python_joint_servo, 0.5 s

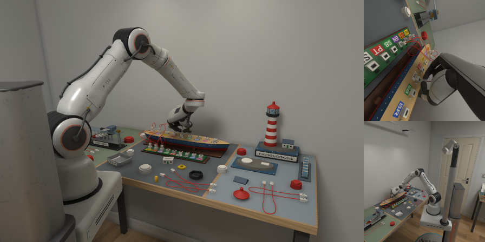R joints 35 41 90 -95 -57 28, 727 -266 79, 57 -21 -79, 35 94 0, 0, tips 25 52 155, 26 81 156, 9 64 89, -15 61 79, -31 60 72. Torso joints 554. Base. Camera -574 -410 534, 95 11 -29, 11 -99 -2
arm.servo_j([0.610, 0.723, 1.573, -1.664, -0.990, 0.495])
arm.gripper.move(0.000)
arm.move_thumb(0.025, 0.052, 0.155)
arm.move_index(0.026, 0.081, 0.156)
arm.move_middle(0.009, 0.064, 0.089)
arm.move_ring(-0.015, 0.061, 0.079)
arm.move_little(-0.031, 0.060, 0.072)
torso.move(0.554)
base.move(0.000, 0.000, 0.000)

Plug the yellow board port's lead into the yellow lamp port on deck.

arm.servo_j([0.605, 0.679, 1.575, -1.685, -1.003, 0.533])
arm.move_thumb(0.028, 0.078, 0.141)
arm.move_index(0.031, 0.058, 0.141)
arm.move_middle(0.009, 0.064, 0.090)
arm.move_ring(-0.015, 0.061, 0.080)
arm.move_little(-0.031, 0.059, 0.072)
